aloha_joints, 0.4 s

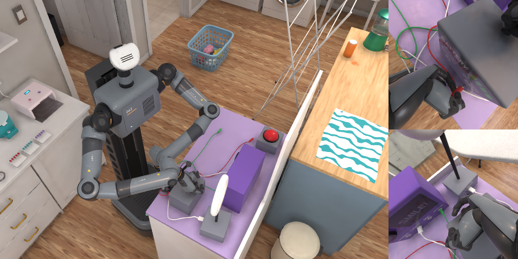R joints 44 56 -52 110 -123 57 -59, 519 -3 994, 5 81 -58, 69 -45 -57, 15, tips 17 25 108, 26 69 109, 6 44 75, -13 40 67. L joints 59 24 -82 106 -144 78 17, 391 -123 881, 38 -70 -61, -13 -69 71, 0, tips 30 -32 108, 24 -53 111, 6 -45 64, -13 -41 57. Torso joints 727. Base. Camera 1041 -643 2421, -41 47 -78, 75 67 1
[1.033, 0.425, -1.432, 1.846, -2.506, 1.353, 0.292, 0.00, 0.030, -0.032, 0.108, 0.024, -0.053, 0.111, 0.006, -0.045, 0.064, -0.013, -0.041, 0.057, 0.775, 0.974, -0.904, 1.927, -2.153, 0.993, -1.027, 0.16, 0.017, 0.025, 0.108, 0.026, 0.069, 0.109, 0.006, 0.044, 0.075, -0.013, 0.040, 0.067, 0.727, 0.000, 0.000, 0.000]

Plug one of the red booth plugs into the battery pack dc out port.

[1.033, 0.426, -1.431, 1.845, -2.504, 1.352, 0.290, 0.00, 0.030, -0.057, 0.093, 0.022, -0.030, 0.090, 0.006, -0.045, 0.063, -0.013, -0.041, 0.057, 0.767, 0.964, -0.912, 1.916, -2.166, 0.979, -1.028, 0.16, 0.017, 0.024, 0.108, 0.026, 0.069, 0.109, 0.006, 0.045, 0.075, -0.013, 0.041, 0.067, 0.727, 0.000, 0.000, 0.000]
